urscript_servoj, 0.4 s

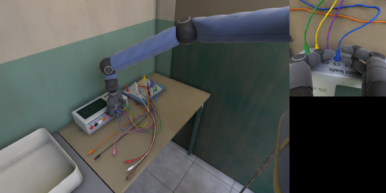R joints 80 12 -106 59 -70 -7 51, 936 -74 49, 8 -10 -99, 5 99 -9, 16, tips 0 -20 159, 15 17 160, -15 19 160. Torso joints 929. Base. Camera 309 452 778, 48 -64 -60, -81 -59 -2
servoj([1.3884, 0.2088, -1.8574, 1.0251, -1.2181, -0.1185, 0.8872])
rq_move(228)
set_thumb([0.000, -0.020, 0.159])
set_index([0.015, 0.017, 0.160])
set_middle([-0.015, 0.019, 0.160])
set_torso([0.929])
set_base([0.000, 0.000, 0.0000])

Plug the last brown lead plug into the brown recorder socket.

servoj([1.4725, 0.2828, -1.8686, 1.2763, -1.2199, -0.1528, 0.7917])
rq_move(221)
set_thumb([0.000, -0.023, 0.159])
set_index([0.015, 0.020, 0.160])
set_middle([-0.015, 0.020, 0.160])
set_torso([0.931])
set_base([0.000, 0.000, 0.0001])
